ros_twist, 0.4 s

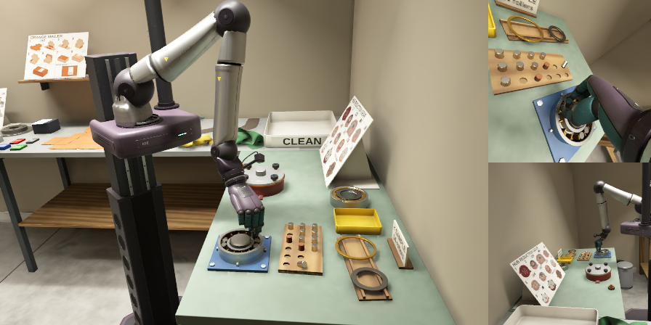R 427 134 913, 0 0 -100, 99 -12 0, 4, tips 15 33 124, 16 59 125, 7 45 62, -10 42 56, -22 42 51. Base. Camera 1113 -409 1461, -74 56 -37, 62 78 -6

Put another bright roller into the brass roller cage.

twist: {linear: {x: 0.001, y: 0.002, z: -0.012}, angular: {x: 0.00, y: 0.00, z: 0.00}}
gripper: {position: 0.000}
thumb: {thumb_x: 0.000, thumb_y: 0.000, thumb_z: 0.000}
index: {index_x: 0.000, index_y: 0.000, index_z: 0.000}
middle: {middle_x: 0.000, middle_y: 0.000, middle_z: 0.000}
ring: {ring_x: 0.000, ring_y: 0.000, ring_z: 0.000}
little: {little_x: 0.000, little_y: 0.000, little_z: 0.000}
cmd_vel: {linear: {x: 0.000, y: 0.000}, angular: {z: 0.000}}
